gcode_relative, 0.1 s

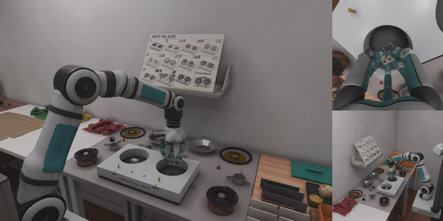R 555 -199 91, -9 -4 -99, 100 0 -9, 15, tips 0 -16 146, 20 -6 146, 8 13 145, -8 13 145, -20 -6 146. Base. Camera -206 -556 609, 84 43 -33, 45 -89 -1

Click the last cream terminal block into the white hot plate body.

G91 G1 X0.0 Y0.0 Z0.0 A0.0 B0.0 C0.0 S0.0
M100 (middle) 1.2 -0.1 0.0
M100 (ring) -1.4 -0.2 1.0
